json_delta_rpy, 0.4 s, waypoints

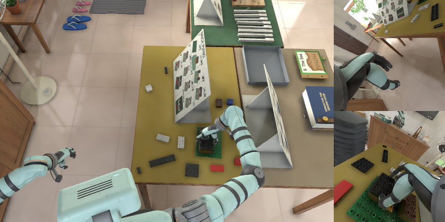R 429 -421 840, -35 10 -93, 30 95 -1, 36, tips 13 6 97, 13 72 97, 5 38 53. L 447 201 917, 0 0 -100, -82 57 0, 39, tips 12 -13 104, 18 -65 105, 3 -65 105. Base. Camera -40 -119 2014, 50 -11 -86, -22 -98 0

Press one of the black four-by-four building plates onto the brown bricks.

{"right": {"position": {"x": 0.0, "y": 0.0, "z": -5.3}, "grip": 0.26, "thumb": {"thumb_x": 0.6, "thumb_y": 9.5, "thumb_z": -0.9}, "index": {"index_x": 0.8, "index_y": -9.0, "index_z": -1.4}, "middle": {"middle_x": 0.0, "middle_y": 0.0, "middle_z": -0.1}}, "left": {"position": {"x": -0.2, "y": 0.3, "z": 0.0}, "grip": 0.49, "thumb": {"thumb_x": 0.2, "thumb_y": 0.3, "thumb_z": 0.0}, "index": {"index_x": 0.0, "index_y": -0.5, "index_z": 0.0}, "middle": {"middle_x": 0.0, "middle_y": -0.7, "middle_z": 0.3}}}
